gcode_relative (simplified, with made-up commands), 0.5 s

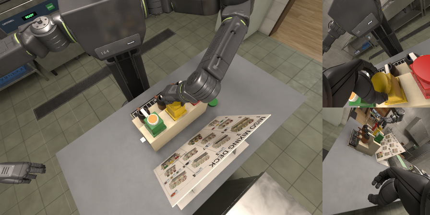R 448 -449 201, 0 0 -100, 34 94 0, 22, tips 13 22 104, 20 57 105, 6 56 105, -9 34 55, -18 33 50. L 430 112 246, -1 2 -100, 82 58 0, 46, tips 13 -7 104, 20 -66 105, 5 -66 105, -9 -36 47, -18 -35 43. Base. Camera 705 -6 750, -47 10 -88, 39 91 -10

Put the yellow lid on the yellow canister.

T1 G91 G1 X0.3 Y-0.2 Z-0.2 A0.0 B0.0 C0.0 S21.8
T2 G91 G1 X0.5 Y-0.8 Z-0.3 A-0.3 B-0.3 C22.2 S52.8
T2 M100 (thumb) 0.4 23.1 2.0
T2 M100 (index) 1.2 -13.1 1.1
T2 M100 (middle) -0.8 -11.9 2.1
